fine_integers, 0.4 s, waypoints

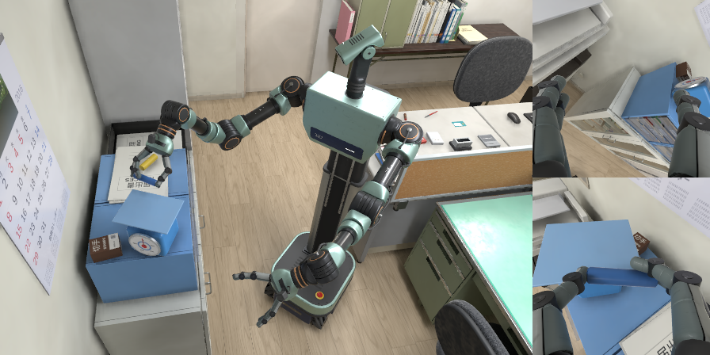R 745 -385 454, 81 13 -57, 23 -97 10, 63, tips 0 -47 145, 12 19 144, -12 48 146. L 834 96 326, 60 -61 -53, -21 -75 63, 126, tips 0 75 145, 12 -74 147, -12 -74 147. Camera 1301 399 1390, -60 -36 -71, -56 83 6
74508,-38477,45375,-27422,-3917,-14425,6300,0,-4660,14534,1151,1861,14356,-1152,4838,14646,83433,9622,32625,22603,434,8644,12610,0,7512,14545,1151,-7408,14654,-1152,-7408,14654

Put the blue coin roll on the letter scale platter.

78583,-35216,43775,-27846,-2968,-14530,4809,0,-2360,14177,1152,1765,14340,-1152,1478,14141,83432,9626,32625,22578,308,8703,12610,0,7516,14543,1151,-7410,14652,-1152,-7410,14652
